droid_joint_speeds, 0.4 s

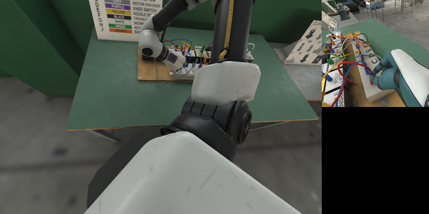R joints -33 129 105 -88 94 39, 282 -514 107, 1 -71 -70, -100 -8 6, 0, tips 15 41 124, 16 55 125, 7 44 71, -9 40 62, -21 39 57. Torso joints 214. Base. Head -50 60. Camera 108 -56 524, 18 -38 -91, -76 -64 12

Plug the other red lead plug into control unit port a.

[0.00, 0.00, 0.00, 0.00, 0.00, 0.00, 1.00, -0.005, -0.061, 0.017, -0.008, 0.054, 0.018, -0.002, -0.001, 0.009, 0.000, -0.001, 0.003, -0.001, 0.001, 0.003, 0.000, 0.000, 0.000, 0.000, 0.00, 0.00]
